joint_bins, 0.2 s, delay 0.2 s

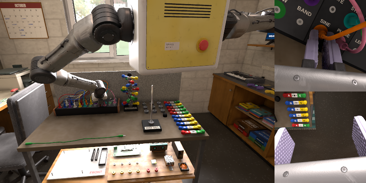R joints 124 84 -112 125 99 -98 40, 367 -420 471, 0 0 -100, 0 -100 0, 94. L joints 44 55 -89 104 19 -54 85, 463 305 79, 49 5 -87, 16 -99 3, 10. Torso joints 509. Camera -514 268 528, 91 -23 -36, -25 -97 -1

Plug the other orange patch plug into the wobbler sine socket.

128 128 128 128 128 128 128 255 128 128 128 128 128 128 128 58 128
